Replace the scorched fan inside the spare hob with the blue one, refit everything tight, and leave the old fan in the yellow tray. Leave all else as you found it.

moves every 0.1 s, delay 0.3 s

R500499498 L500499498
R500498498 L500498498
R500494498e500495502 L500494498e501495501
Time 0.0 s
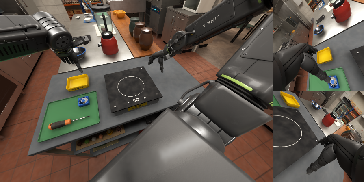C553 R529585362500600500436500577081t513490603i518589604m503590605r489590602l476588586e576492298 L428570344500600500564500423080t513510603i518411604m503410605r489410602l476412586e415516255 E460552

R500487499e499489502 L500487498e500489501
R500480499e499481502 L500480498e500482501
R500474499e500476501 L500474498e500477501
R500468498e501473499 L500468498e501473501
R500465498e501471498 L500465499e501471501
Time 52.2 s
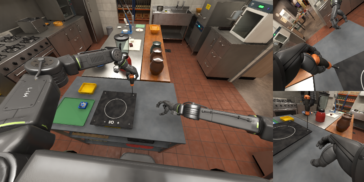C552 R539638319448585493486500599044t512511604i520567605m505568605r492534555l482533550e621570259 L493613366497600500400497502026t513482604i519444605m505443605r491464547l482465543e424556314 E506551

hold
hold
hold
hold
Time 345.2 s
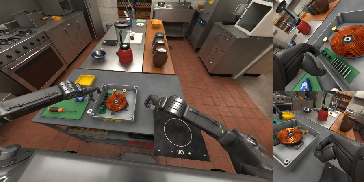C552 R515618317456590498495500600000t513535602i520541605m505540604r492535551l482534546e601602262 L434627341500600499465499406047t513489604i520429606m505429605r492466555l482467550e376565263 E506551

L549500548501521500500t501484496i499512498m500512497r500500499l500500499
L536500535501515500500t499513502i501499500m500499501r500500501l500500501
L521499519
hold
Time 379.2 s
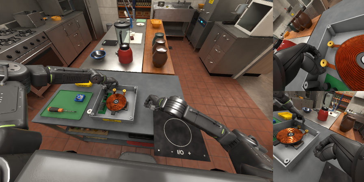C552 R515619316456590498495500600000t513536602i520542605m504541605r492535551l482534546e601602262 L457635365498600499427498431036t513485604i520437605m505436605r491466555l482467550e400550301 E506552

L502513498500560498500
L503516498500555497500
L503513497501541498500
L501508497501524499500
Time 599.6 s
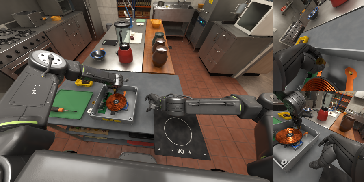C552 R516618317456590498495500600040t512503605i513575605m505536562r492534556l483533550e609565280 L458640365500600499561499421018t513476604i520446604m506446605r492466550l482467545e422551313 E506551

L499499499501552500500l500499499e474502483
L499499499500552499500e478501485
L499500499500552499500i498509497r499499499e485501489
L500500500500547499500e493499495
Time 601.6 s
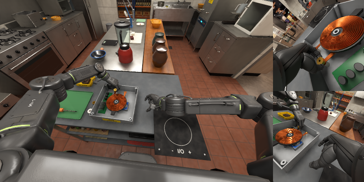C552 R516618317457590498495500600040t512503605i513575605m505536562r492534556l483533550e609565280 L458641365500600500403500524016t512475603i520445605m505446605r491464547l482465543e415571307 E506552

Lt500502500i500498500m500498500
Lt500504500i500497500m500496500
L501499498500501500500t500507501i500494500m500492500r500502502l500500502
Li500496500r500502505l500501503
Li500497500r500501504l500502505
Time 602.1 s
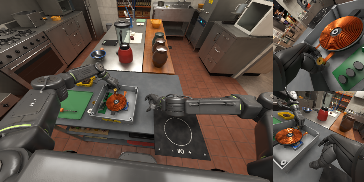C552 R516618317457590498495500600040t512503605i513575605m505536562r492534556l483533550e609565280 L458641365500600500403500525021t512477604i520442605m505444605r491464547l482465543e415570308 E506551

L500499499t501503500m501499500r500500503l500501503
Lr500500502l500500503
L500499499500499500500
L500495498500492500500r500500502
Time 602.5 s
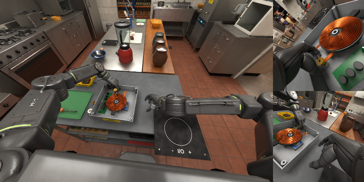C552 R516618317457590498495500600040t512503605i513575605m505536562r492534556l483533550e609565280 L458641365500600500403500526034t512483605i520437605m505436605r492466551l482466546e416570308 E506552

L500489498500482500500l501500501
L500484499500465501500r500500502e466483484
L499482499500450500500e458475478
L500484498500442500500
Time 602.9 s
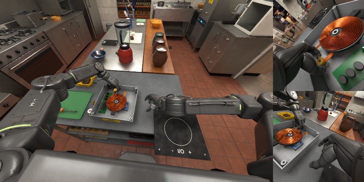C552 R516618317457590498495500600040t512503605i513575605m505536562r492534556l483533550e609565280 L458640365500600500403500524036t513485604i520437605m506437605r492466553l481466549e415570308 E506552

L500487497501442499500r500500501l500501501
L502490497501445498500
L503493497501451498500
Re500501500 L503495497500455497500e499476501
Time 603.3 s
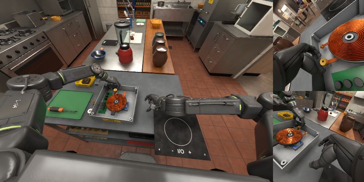C552 R516618317457590498495500600040t512503605i513575605m505536562r492534556l483533550e609565280 L458636365498600500402498478036t513485604i520437605m506437605r492466555l482467549e403564302 E506551

Re500501500 L503497497500459497500e497498498
L502498498501454498500
L501498500502445500500
L500497502502436500500
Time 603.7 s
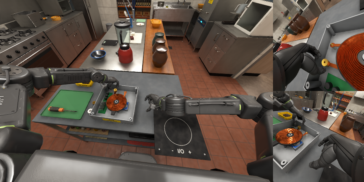C552 R516618317457590498495500600040t512503605i513575605m505536562r492534556l483533550e609565280 L458634365498600499430498429036t513485604i520437605m506437605r492466555l482468550e399552300 E506551

L500497503503430500500e524516517
L500499502503428500500e536510525
L500502501502428501500e549500532
L500506500501428501500e558491534
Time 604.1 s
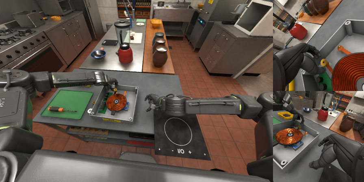C552 R516618317457590498495500600040t512503605i513575605m505536562r492534556l483533550e609565280 L458634364499600498478497402036t513485604i520437605m506437605r492466555l482468550e399558300 E506552

L500511499500429502500e570483535
L500513499500435502500e572481530
L500514499501445503500e566486522
L500511500501460502500e551493514
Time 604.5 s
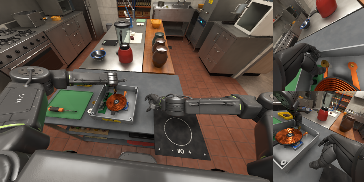C552 R516618317457590498495500600040t512503605i513575605m505536562r492534556l483533550e609565280 L458635365502600499554498416036t513485604i520437605m506437605r492466555l482468550e412559308 E506552

L500506499501476501500e530499507
L499502500
hold
L499500499
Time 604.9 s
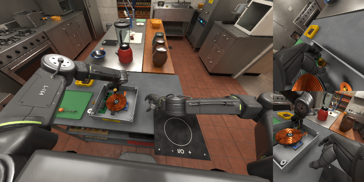C552 R516618317457590498495500600040t512503605i513575605m505536562r492534556l483533550e609565280 L458640365500600500593500464036t513485604i520437605m506437605r492466555l482468550e431554316 E506552

hold
hold
hold
Lt500497500i500503500m500503500
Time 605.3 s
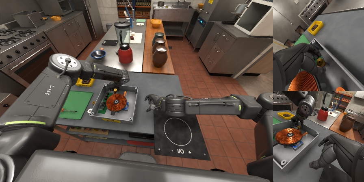C552 R516618317457590498495500600040t512503605i513575605m505536562r492534556l483533550e609565280 L458641365500600500596500473036t513485604i520437605m506437605r492466555l482468550e434554316 E506552

Lt500492500i500508500m500508500
Lt500496500i500504500m500504500
Lt500493499i499503499m500503499r500500499l500500499
Lt500499500i500502500m500502500r500501500l501500500
Li500504500m500505500
Lt500502501i500503501m500504501r500500501
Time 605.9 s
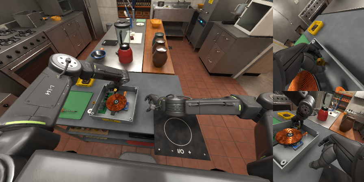C552 R516618317457590498495500600040t512503605i513575605m505536562r492534556l483533550e609565280 L458641365500600500596500473025t513480604i520442605m506442605r492466555l482468550e435554317 E506552

Lt500502500i500504500m500504500
Lt500494499i499501500m500502499r500499500
Lt501488498i499503499m499503498r500500497l500500498
Lt501489498
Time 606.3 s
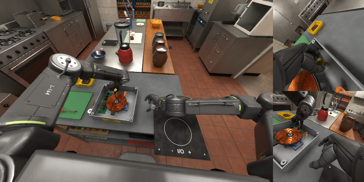C552 R516618317457590498495500600040t512503605i513575605m505536562r492534556l483533550e609565280 L458641365500600500596500473022t513480605i520445605m506445606r492467556l483468550e434554317 E506552

Lt501489497i500504498m500505498
L499499499500501500500t501488497i499506498m500506498r500500498l501500498
L499499499500508500500t501487496r500500498e501495501
L499499499500516500500t501485496i499508498m500508497r500500498l501500498
L499499499500527500500r500500498l500500498
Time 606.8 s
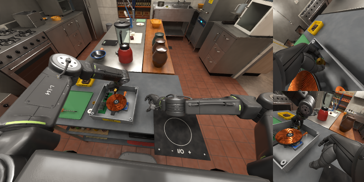C552 R516618317456590498495500600040t512503605i513575605m505536562r492534556l483533550e609565280 L458641365500600500596500473019t513477604i520446605m505446605r492466553l482468548e434554317 E506552

L499499499500536500500t501484495r500500498l500500498e483485496
L499499499500543500500r500500498l500500498e472492493
L500499499500548500500t501482495i499508498r500500498l500499498e459502488
Re500501500 L500499499500551500500t502480494i499509497m499508497r500499498e449515482
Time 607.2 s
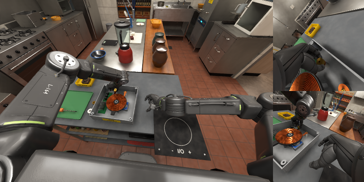C552 R516618317456590498495500600040t512503605i513575605m505536562r492534556l483533550e609565280 L458641365500600500591500460018t513477604i520447605m505447605r492467551l483467546e433552316 E506552

L500499499500552500500t502478492i499510496m499510496e446522477
L499499499501552500500l500499499
L499499499501552500500r499499499e457513476
L499499499501552499500i498510497
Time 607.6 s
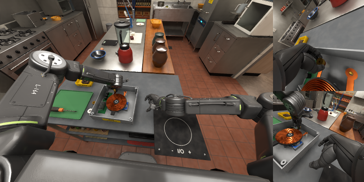C552 R516618317456590498495500600040t512503605i513575605m505536562r492534556l483533550e609565280 L458641365500600499561499421018t513477604i520447605m505447605r492466549l482467544e422551313 E506551

L499499499501553499500e471503481
L499499499500553499500e477501484
L499499499500552499500e486499490
L500499499500547499500t498481493i498514495m501508496r500499500l500499500e495497497
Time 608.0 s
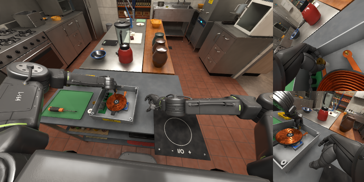C552 R516618317457590498495500600040t512503605i513575605m505536562r492534556l483533550e609565280 L459641365499600499508499400017t513477604i521447605m505448605r491465547l482466543e407556306 E506551

L500500500501541499500e501495501
L500500501501537500500t497483494i497516494e499507498
L500499501501537500500
L500499500500540500500i497514496m499509496
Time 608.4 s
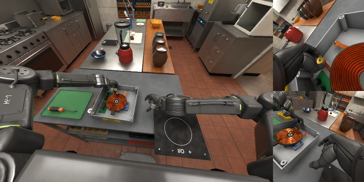C552 R516618317457590498495500600040t512503605i513575605m505536562r492534556l483533550e609565280 L458641365499600499452499412016t516474604i521443606m504448605r491465547l482465543e402555302 E506552

L500499499500545499500
L500499499499549498500
L500499499499551498500
L500499499499551498500
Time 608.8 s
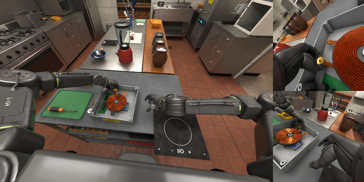C552 R516618317456590498495500600040t512503605i513575605m505536562r492534556l483533550e609565280 L458641365498600500421498439016t514476604i520445605m506448605r491464547l482465543e400560301 E506551

L500499498500546498500
L499499498500540498500e536508519
L499499498499529499500
Lt498483494
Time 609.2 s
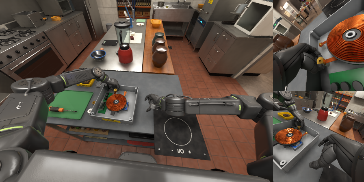C552 R516618317457590498495500600040t512503605i513575605m505536562r492534556l483533550e609565280 L458641365498600500401499488016t514475604i521445606m505448605r491464547l482465543e406569303 E506551

Lt499492498i499507498m500504498
Lt501500500i500499500m500501500
Lt501501500m500499500
Lt501502500i500498500m500499500
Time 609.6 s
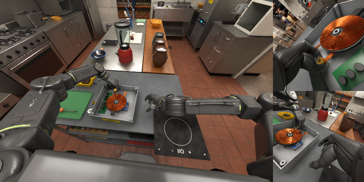C552 R516618317457590498495500600040t512503605i513575605m505536562r492534556l483533550e609565280 L458641365500600500403500524016t513475604i521445606m505447605r491464547l482465543e415571308 E506552

L500499498500500500500t500502500i500498500m500499500
L500499498t500503500i500497500m500498500
Lt500507500i499494499m500491499r500501503l500500502
Lt500507500m500490499l500502504
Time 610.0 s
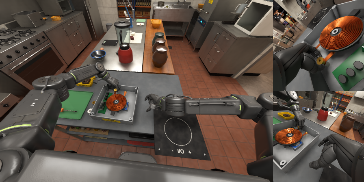C552 R516618317457590498495500600040t512503605i513575605m505536562r492534556l483533550e609565280 L458641365500600500404500526020t513476604i521442606m505445605r491464547l482465543e416571308 E506552

Li499497500m500493500r500503504l500501503
Lt499503500m500498500r500501505l501502504
L500495499500495500500l501501503
L500490499500487500500m500501501
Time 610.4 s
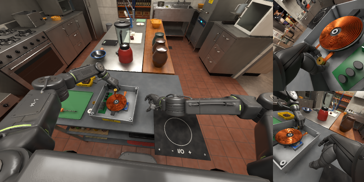C552 R516618317457590498495500600040t512503605i513575605m505536562r492534556l483533550e609565280 L458641365500600500404500526032t513482604i520437605m505438605r491465549l481465545e416571308 E506552

L500485499500474500500r500500502e473485489
L500482498500461500500m500501500l500500501
L500483498500452500500r500500501
L500486498500447500500
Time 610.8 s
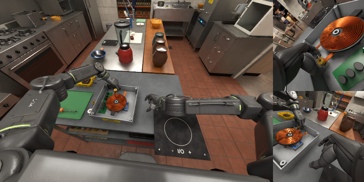C552 R516618317457590498495500600040t512503605i513575605m505536562r492534556l483533550e609565280 L458640365500600500402500522036t513485604i520436606m505435605r491466554l482467549e414570307 E506551

L501490498501447499500e476469486
L502493498501451498500e488465495
L502496497501455498500e497465501
Re500501500 L503498497500458498500e498481500
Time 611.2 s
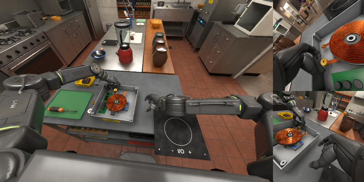C552 R516618317457590498495500600040t512503605i513575605m505536562r492534556l483533550e609565280 L458635365498600500403498475036t513485604i520436606m505436605r492467555l482467550e403563302 E506551

L503498497500458498500e496503496
L502498498500457498500
L501498500502452499500
L500498502502447500500e508517505
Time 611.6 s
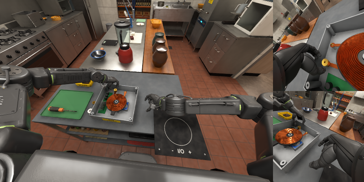C552 R516618317457590498495500600040t512503605i513575605m505536562r492534556l483533550e609565280 L458634365498600500429498430036t512485604i520436606m505436605r492467555l482467550e399553300 E506552

L500500502503444500500
L500504502502443500500
L501509500502443500500e532514521
L501514500501446501500e537511523
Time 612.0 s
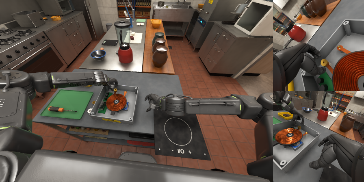C552 R516618317457590498495500600040t512503605i513575605m505536562r492534556l483533550e609565280 L459634364499600498471498404036t512485604i520436606m505436605r492467555l482467550e399558299 E506552

L501516499501454501500e540505524
L500516498501464501500e535501520
L500510499501478501500
hold
